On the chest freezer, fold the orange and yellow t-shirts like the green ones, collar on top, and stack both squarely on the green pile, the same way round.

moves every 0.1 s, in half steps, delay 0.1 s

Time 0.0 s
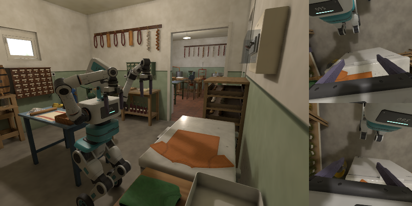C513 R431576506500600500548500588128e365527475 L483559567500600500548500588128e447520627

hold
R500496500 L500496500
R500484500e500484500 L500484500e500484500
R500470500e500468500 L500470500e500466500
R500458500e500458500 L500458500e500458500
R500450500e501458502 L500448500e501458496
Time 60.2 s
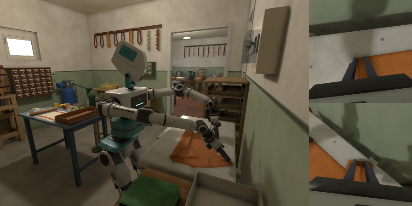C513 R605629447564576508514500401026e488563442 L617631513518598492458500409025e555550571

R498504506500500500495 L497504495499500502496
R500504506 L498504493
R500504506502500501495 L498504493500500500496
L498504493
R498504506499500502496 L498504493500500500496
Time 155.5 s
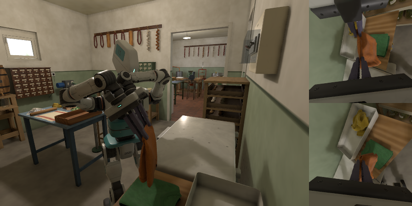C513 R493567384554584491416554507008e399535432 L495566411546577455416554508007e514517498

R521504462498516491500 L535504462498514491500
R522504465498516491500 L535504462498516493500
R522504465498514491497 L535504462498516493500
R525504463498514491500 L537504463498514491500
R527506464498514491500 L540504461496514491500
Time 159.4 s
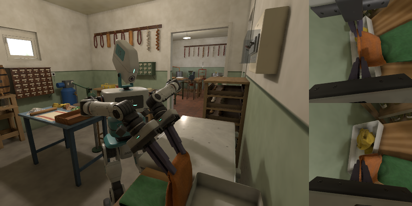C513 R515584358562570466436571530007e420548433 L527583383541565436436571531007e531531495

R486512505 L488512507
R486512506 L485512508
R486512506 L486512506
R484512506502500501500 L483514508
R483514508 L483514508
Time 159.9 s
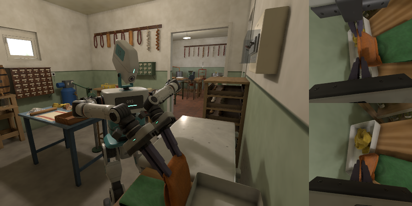C513 R511587360562570466436571530007e412548430 L523586385541565436436571531007e531532494

R481514509e469494493 L483512510
R479514509 L481514509
R479514509 L479514509
R479514509 L478516511
R478514511 L478514511
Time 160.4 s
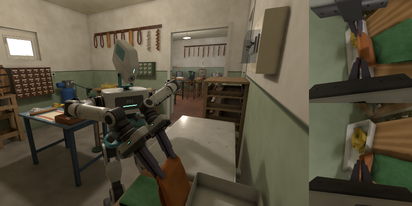C513 R506591362562571466436571531007e404548429 L518590388541565436436571531007e529532494

R478512511 L478514511
R486508506 L488508507
hold
L500500500
hold
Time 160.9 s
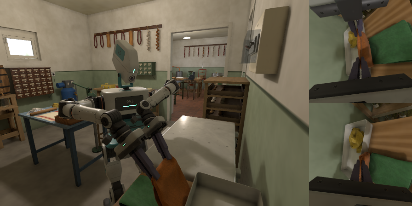C513 R502594364562571466436571530007e397548428 L514593389541565436436571531007e528532493

hold
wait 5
R491506504 L491506504
R483514510 L483514510
R478516511 L478518511
R479516509 L479516509
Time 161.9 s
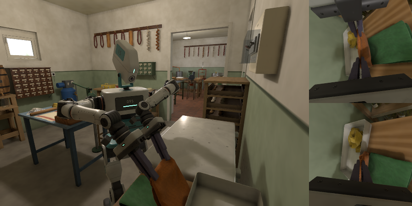C513 R501595365562571466436571530007e395548428 L512594390541565436436571531007e528532493

R479516509 L478516511
R478516511 L478516511
R478516511 L480516511
R479516509 L480516511
R481516509 L479518509
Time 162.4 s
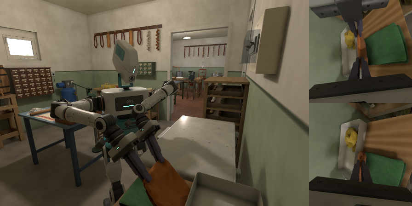C513 R495600368562571466436571530007e387549428 L507599393541565436436571531007e525533492

R478516511 L479518509
R478518511 L478516511
R479516509 L478514511
R481516509 L479516509
R481516509 L481516509
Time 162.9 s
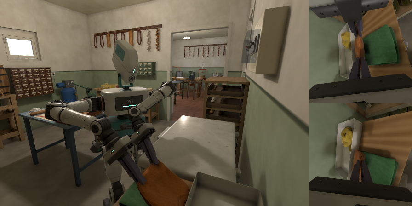C513 R488604371562571466436571530007e379551429 L500604396541565436436571531007e522535490

R488510505
R496502501 L498502501
L500500500
hold
hold
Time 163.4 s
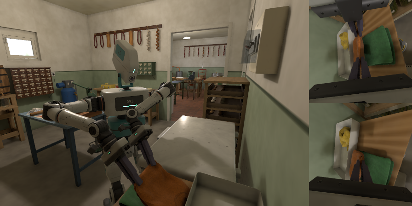C513 R486606372562571467436571531007e378551429 L498605397541565436436571531007e521535489

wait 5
R498500501 L498500501
R495498503 L495500503
R489498503 L488498505
R484498506 L484498506
R479500507 L479500507
R477502508 L477502508
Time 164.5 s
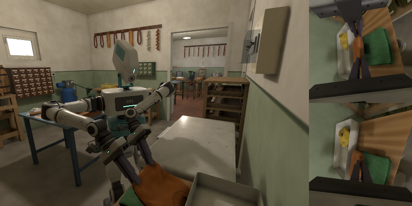C513 R484606373562571466436571530007e375551429 L496605398541565436436571531007e520535489

R476506510 L476504510
R476508510 L479506509
R479510507 L479508509
R481512507 L481512507
R481516507 L483514508
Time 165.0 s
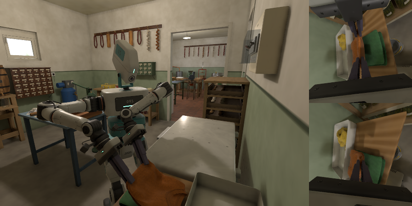C513 R477608375562571466436571530007e368552431 L489607401541565436436571531007e516535488

R483516508 L483518508
R486518506 L484520506
R488520505e491502504 L488522505
R488524505e491502504 L490522506e487506496
R488524505 L488524505
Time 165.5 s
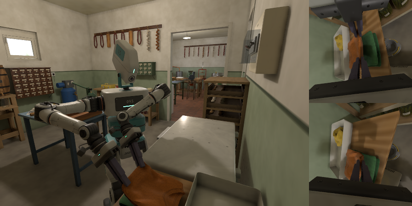C513 R473612377562571466436571530007e365553432 L485611402541565436436571531007e513538486

R488524505 L488524505
R493524504 L493524504
R495522503 L493522502
R496518501 L495518503e504520495
R496512501 L498512501e510524494
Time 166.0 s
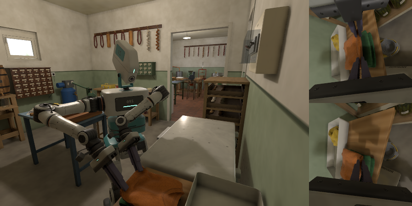C513 R471619378562571466436571530007e363555433 L483618403541565436436571531007e511542485

R498506501 L500506500e509518496
L500502500
R500502500
hold
hold
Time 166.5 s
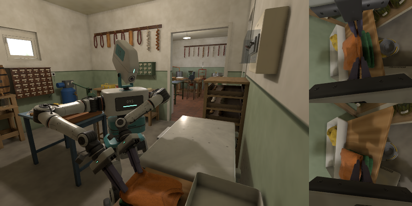C513 R471621379562571466436571530007e363556433 L482620403541565436436571531007e512544484

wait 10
R498502499 L498502501
R494504500 L496506501
R491506502 L493508502
R491508502 L491508502
R494508500 L493506502
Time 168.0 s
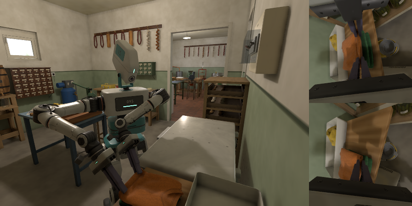C513 R469622379562571466436571530007e362556433 L481621404541565436436571531007e511545484

R494506500 L496504501
hold
R498502499 L498502499
hold
hold
hold
